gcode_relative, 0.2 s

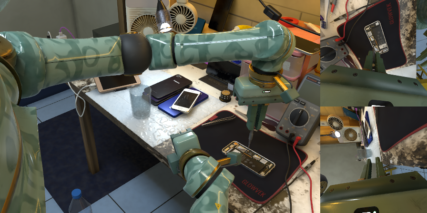R 452 298 58, 12 93 -34, 18 -36 -92, 13. L 631 258 93, 0 0 -100, -98 22 0, 8. Camera 215 -235 568, 28 77 -57, 94 -34 0

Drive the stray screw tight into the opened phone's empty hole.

T2 G91 G1 X1.0 Y-0.1 Z0.2 A0.1 B0.1 C23.2 S0.3
